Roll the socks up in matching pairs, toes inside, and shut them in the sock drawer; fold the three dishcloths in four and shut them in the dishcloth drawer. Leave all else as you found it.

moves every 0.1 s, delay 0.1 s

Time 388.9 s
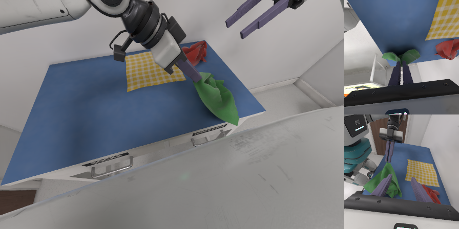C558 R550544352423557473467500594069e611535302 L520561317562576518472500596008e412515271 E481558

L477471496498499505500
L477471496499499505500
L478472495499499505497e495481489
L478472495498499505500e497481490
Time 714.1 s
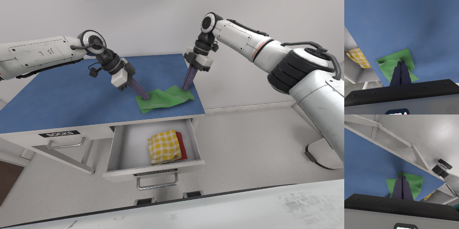C551 R516596360470594484547500412002e573539306 L473596345545589509480500598002e399529278 E493552

hold
L500501500
R500500500 L500500500
R500499500
L500499500
R500499500
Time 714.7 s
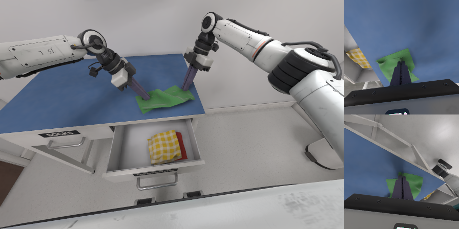C551 R516596360470594484547500412002e573539306 L473596345544589509480500598002e399529278 E493552

hold
hold
hold
R502494498501501500500 L500495500501500500500
R505488497502502500500 L501489499
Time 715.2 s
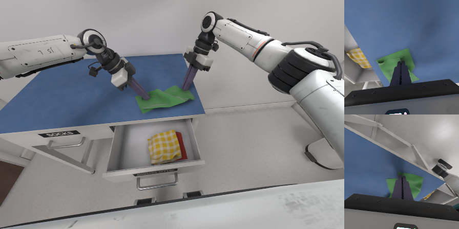C551 R516596360470594484547500412002e573539306 L473596344544589509480500598002e399529278 E493552

R506484496502502500500 L502485498502500500500
R506483496502502501500e518491497 L502484498502501500500
R507482495503503501500 L502483499502501500500
R508482495503503501500 L502482498502501500500
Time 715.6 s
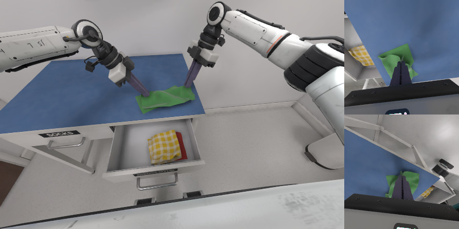C551 R519589358469594489544504410002e580536305 L474589344544589512480497598002e398526277 E493552

R507482494503503501500 L502483497503501500500
R507483492503503501500 L503483497503501500500
R508482491504504501500 L504482495503501500500
R509482490504504501500 L504482494503501500500
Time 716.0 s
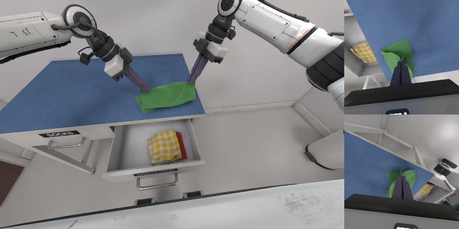C551 R522581355467594496539510408002e590533302 L475581342545588515482493598002e397522275 E493552

R509482489504504501500 L504482494504501500500
R508482489505504501500 L504481494504501500500
R508481489505504501500 L505481494503501500500
R508481490504504501500e518490488 L505481494503501500500
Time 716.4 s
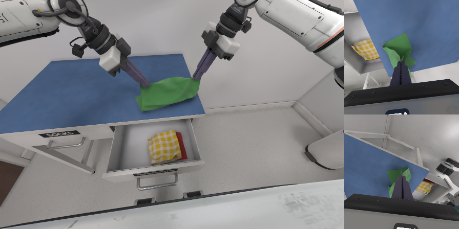C551 R526573350466594506532518407002e600531297 L477572340545587519483487598002e395518273 E493552

R508481490504504501500e514490490 L504481493504501500500
R507480490504504501500e513492490 L504480493504502500500
R507480490505505501500e514493489 L505480493504502500500
R507480490505505501500 L506479493504501500500
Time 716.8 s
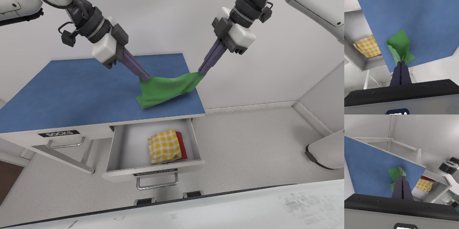C551 R529563346465592515526525407002e607527292 L479563337545586524485481597002e394514270 E493552

R506480490505504501500 L506480493504501500500
R505479491504504500500 L505480494503501500500
R505480492504504500500 L504480494503501500500
R505481493503503501500 L504481495503501500500
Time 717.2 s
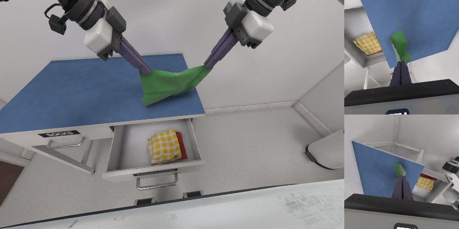C551 R532554342466591525519532407002e612524288 L481554334545585528486476596002e394510268 E493552

R505481494503502501500 L504482495
R504482494502502500500 L504481496502501500500
R503481495502502500500 L503481496
R502480495502501500500 L503481496501500500500
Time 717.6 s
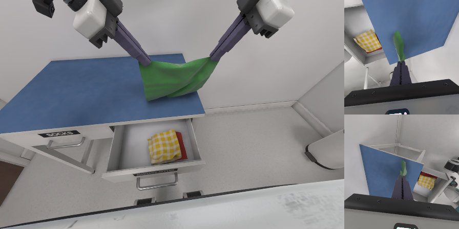C551 R534547339466589529515536408002e614522285 L483547332545584530487473595002e394506267 E493552

R503482495502501500500 L503481497501500501500
R503482496502502501500 L503482498502500501500e504488496
R503484497 L502484497
R502486497501501500500 L502485498501501500500
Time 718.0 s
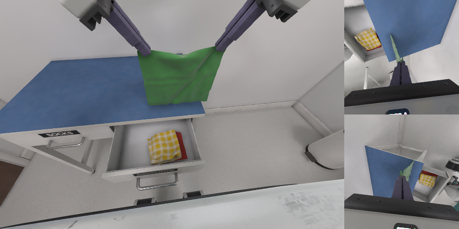C551 R536537337466588533513539409002e614519284 L484537330545584532488470595002e396502266 E493552

R501489498501501500500 L501488499
R501491498501501500500 L501492499501500499500
R501495499 L501496499
hold
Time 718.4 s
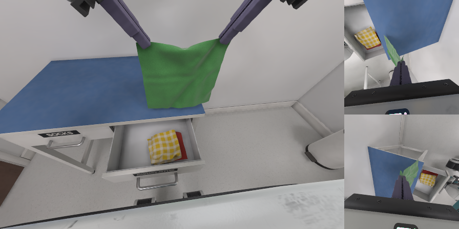C551 R536532336466587535512541409002e614516284 L485533330545583533488469594002e397500265 E493552

L500500500
R500500500
hold
hold
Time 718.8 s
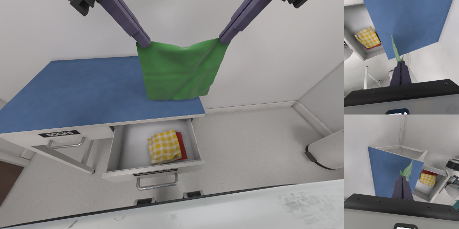C551 R536532336466587535512540409002e614516284 L485533330546583533488469594002e397500265 E493552

hold
hold
hold
hold
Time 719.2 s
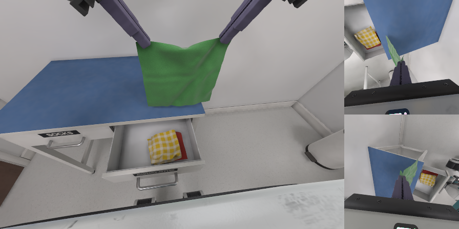C551 R536532336466587535512540409002e614516284 L485533330546583533488469594002e397500265 E493552

hold
hold
hold
hold
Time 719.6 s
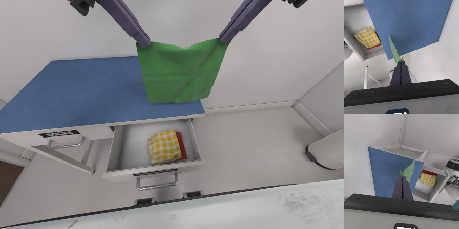C551 R536532336466587535512540409002e614516284 L485533330546583533488469594002e397500265 E493552

hold
hold
hold
hold
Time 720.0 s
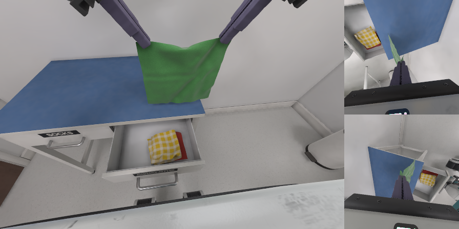C551 R536532336466587535512540409002e614516284 L485533330546583533488469594002e397500265 E493552

hold
hold
hold
hold
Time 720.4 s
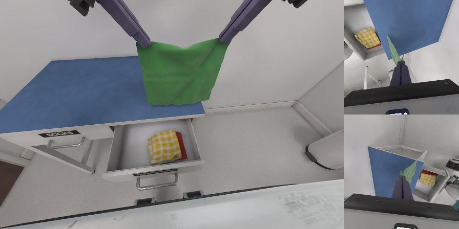C551 R536532336466587535512540409002e614516284 L485533330546583533488469594002e397500265 E493552

hold
hold
hold
hold
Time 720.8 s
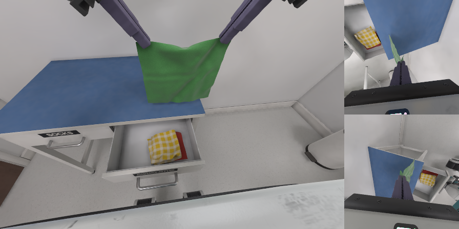C551 R536532336466587535512540409002e614516284 L485533330546583533488469594002e397500265 E493552

hold
hold
hold
hold
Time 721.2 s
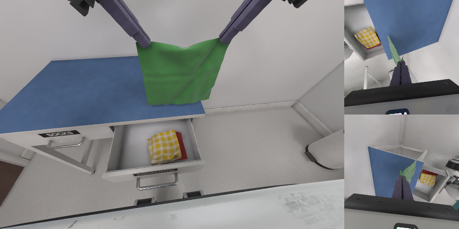C551 R536532336466587535512540409002e614516284 L485533330546583533488469594002e397500265 E493552

hold
hold
hold
hold
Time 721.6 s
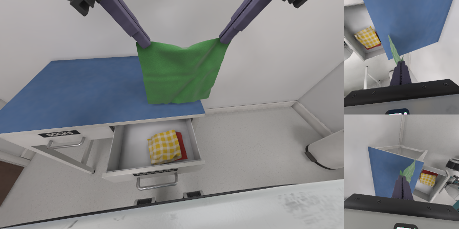C551 R536532336466587535512540409002e614516284 L485533330546583533488469594002e397500265 E493552

hold
hold
hold
hold
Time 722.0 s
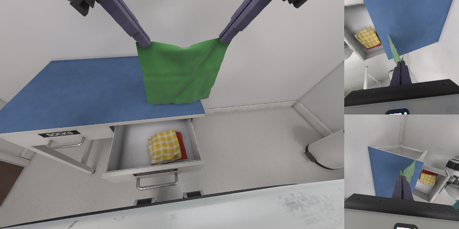C551 R536532336466587535512540409002e614516284 L485533330546583533488469594002e397500265 E493552

hold
hold
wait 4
R500501500 L500501500
R501505502 L500504502
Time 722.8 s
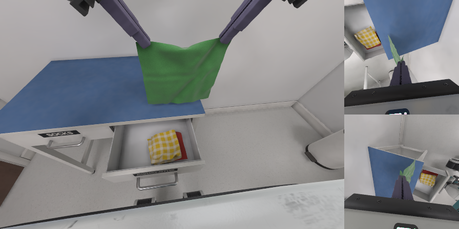C551 R536532336466587535512540409002e614516284 L485533330546583533488469594002e397500265 E493552

R501509504 L500508504
R501512506e504503497 L500511505
R501513506 L500512505
R501511506 L499511506
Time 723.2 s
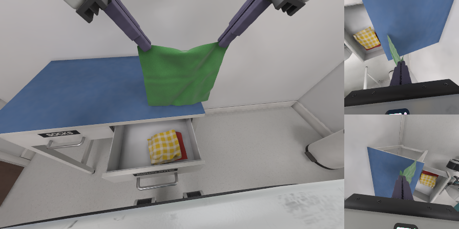C551 R536535337466588535512540409002e615518283 L485535331546583533488469594002e396501266 E493552

R500511507 L499510507
R499510507 L499509508
R499509507 L499509508
R499509508 L499510508
